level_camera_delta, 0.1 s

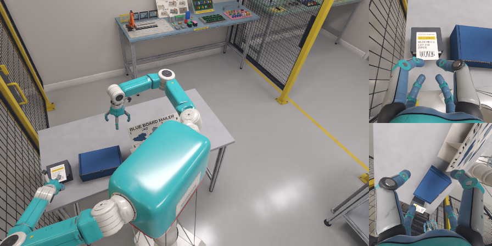R -325 998 926, -12 99 8, 11 10 -99, 100, tips 0 -57 123, 57 0 123, 0 57 123, -57 0 123. L -622 1182 624, -23 69 68, 44 -55 71, 36, tips 0 24 123, 25 0 123, 0 -25 123, -24 0 123. Base. Camera 2185, 4 74 68, 100 -5 0

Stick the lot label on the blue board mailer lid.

R500500500500500500501t500500500i500500500m500500500r500500500 L488523492506515507500i500500500m500500500r500500500 B500500500
